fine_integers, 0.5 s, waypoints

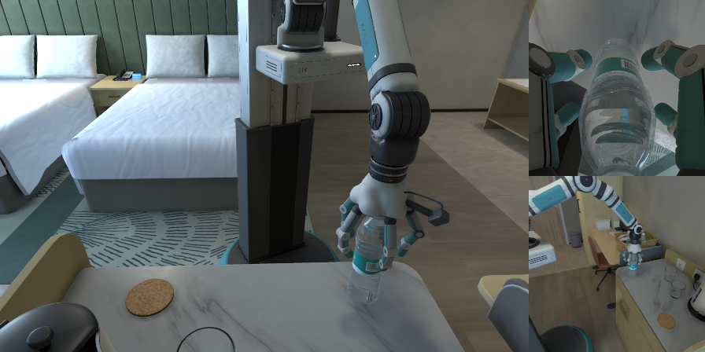R 685 -181 945, 0 0 -100, -65 -76 0, 83, tips 0 -50 147, 47 -16 147, 29 40 147, -29 40 147, -47 -15 147. Camera 1043 -572 1362, -79 37 -48, 42 91 0
68525,-18116,94468,29469,-10859,-23,8323,0,-4957,14675,4704,-1578,14681,2922,4034,14670,-2881,4021,14665,-4703,-1539,14654

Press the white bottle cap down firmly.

68299,-18041,92561,29519,-10885,-117,8405,0,-4981,14679,4803,-1593,14682,2906,4031,14664,-2889,4088,14634,-4713,-1549,14608
